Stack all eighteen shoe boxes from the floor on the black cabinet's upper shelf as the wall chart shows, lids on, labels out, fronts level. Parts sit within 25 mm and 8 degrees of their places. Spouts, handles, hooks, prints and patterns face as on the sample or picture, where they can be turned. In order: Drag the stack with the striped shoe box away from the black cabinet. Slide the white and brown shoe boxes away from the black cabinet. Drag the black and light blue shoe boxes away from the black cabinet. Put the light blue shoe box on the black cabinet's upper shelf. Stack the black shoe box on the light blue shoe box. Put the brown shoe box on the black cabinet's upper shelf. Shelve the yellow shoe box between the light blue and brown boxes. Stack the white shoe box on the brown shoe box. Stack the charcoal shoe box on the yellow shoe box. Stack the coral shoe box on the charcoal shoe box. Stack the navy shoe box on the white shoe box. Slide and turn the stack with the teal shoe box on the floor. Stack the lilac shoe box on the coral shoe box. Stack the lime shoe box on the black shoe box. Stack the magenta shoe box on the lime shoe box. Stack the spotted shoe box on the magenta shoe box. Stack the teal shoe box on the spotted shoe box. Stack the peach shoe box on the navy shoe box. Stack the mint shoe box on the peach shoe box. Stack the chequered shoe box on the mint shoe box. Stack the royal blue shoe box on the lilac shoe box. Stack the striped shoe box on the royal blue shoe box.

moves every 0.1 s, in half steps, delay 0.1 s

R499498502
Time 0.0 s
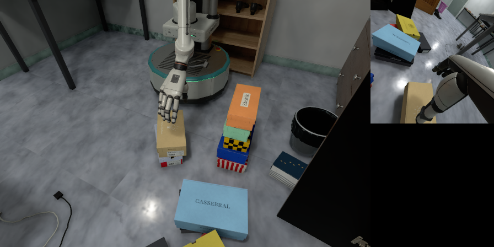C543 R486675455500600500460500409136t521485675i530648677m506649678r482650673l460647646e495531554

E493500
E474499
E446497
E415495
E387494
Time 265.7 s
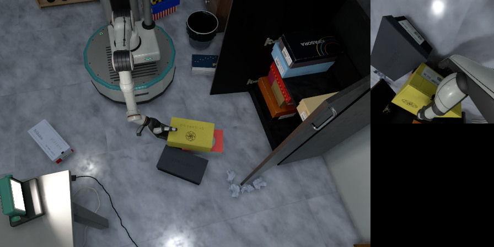C565 R505905424599500485500600500123t522494677i530639678m506639678r482640672l461638650e439772464

R512498498
R508498498
R504498499
hold
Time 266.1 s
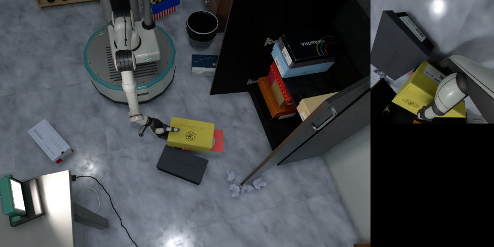C565 R508905424599500485500600500123t522494677i530639678m506639678r482640672l461638650e441772464

hold
Rt500503500i500497500m500497500r500497500l500497501
Rt500505500i500495500m500495500r500494500l500495502
Rt499505500i500495500m500495500l500495502
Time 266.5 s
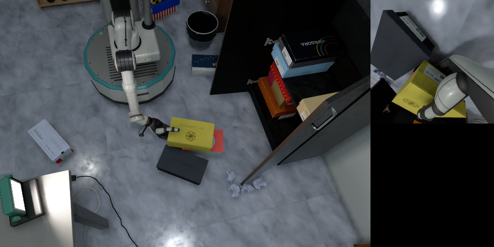C565 R508905424599500485500600500119t522496677i530636678m506637678r482638672l461634652e441772464

Rt499505500i500495500m500495500r500494500l500494502
Rt500505500i500495500m500495500r500494500l499499500
Rt500505500i500495500m500495500r500494500
Rt500504500i500495500m500495500r500494500
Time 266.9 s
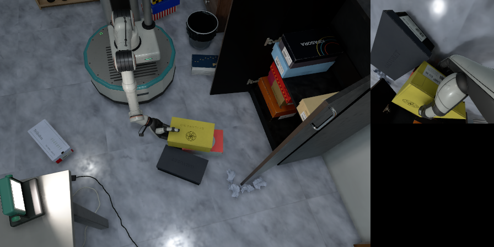C565 R508905424599500486500600500105t521503677i529630678m506630678r483630672l462626655e441772464

Rt500505500i500495500m500495500r500494500
Rt500505500i500495500m500495500r500495500
Rt500505500i500495500m500495500r500495500
Rt500504500i500495500m500495500r500495500
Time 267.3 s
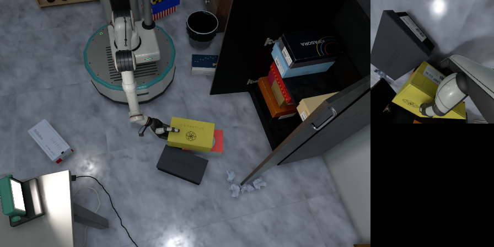C565 R508905424599500486500600500093t521509677i529623678m506624678r483623672l462626655e441772464

Rt500499500i500495500m500495500r500495500
Rt500499500i500495500m500495500r500495500
Ri500495500m500495500r500495500
Ri500495500m500495500r500495500
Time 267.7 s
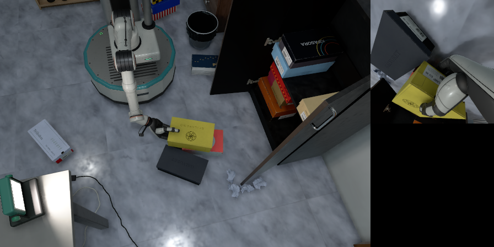C565 R508905424599500486500600500087t521509677i529617678m506618678r483616672l462626655e441772464

Ri501500500m499495500r500495500
Rm499500500r500501500
Rt501516500i500493500m500498500r500499500l499503499
Rt502533498i499484499m500493499r500497500l499502499
Rt502543494i499478497m500488498r500494500l499501500
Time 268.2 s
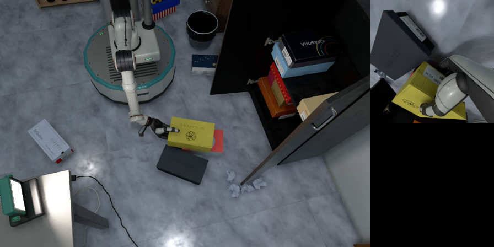C565 R508905424599500485500600500083t521510677i530615678m505615678r483615673l462625655e441772464

Ri499478497r500494499
Rt502543493i500476496m501486497r500493499
Rt502542493l500499500
Rl500501500
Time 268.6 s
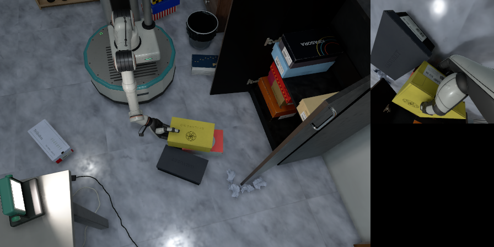C565 R508905424599500485500600499080t521513677i530614678m505615678r482614673l461626655e441772464

Rm500486497l500499500
hold
R500494500
R500486500
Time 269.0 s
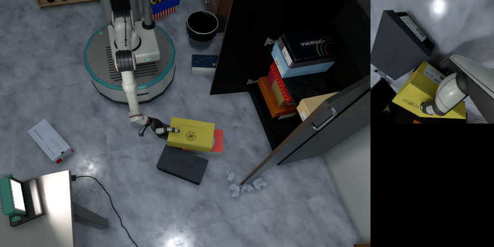C565 R508905424599500485500600500080t521513677i530614678m506615678r482614673l461624656e441772464

R500476500
R502464500
R502452500
R502440498
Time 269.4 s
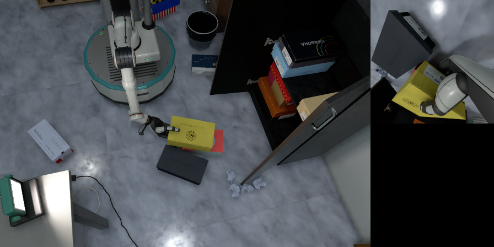C565 R508900424599501485499600500080t522513677i530615678m505615678r482614673l461624656e442767465

R501428496
R502420491499500496500
R505412485499502496500
R508406478
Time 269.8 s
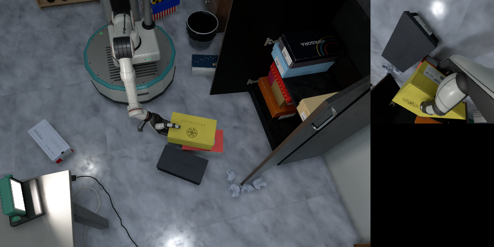C565 R508885422599502484498600500080t522513677i530615678m505615678r482614673l461624656e441754470

R509400474499502496500
R509396472499504494500
R509392472499504494500
R509394472499504496500
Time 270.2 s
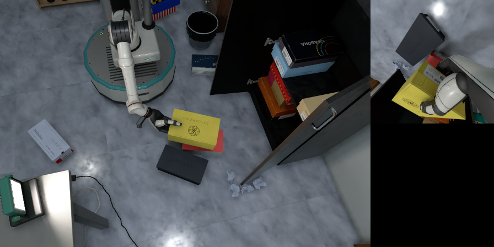C565 R510864417598502481498600500080t522513677i530615678m505615678r482614673l461624656e440738479

R508392470499504496500
R508394470499504494500
R509394472499504494500
R511394471499504494500t500542493r501493499l500499500
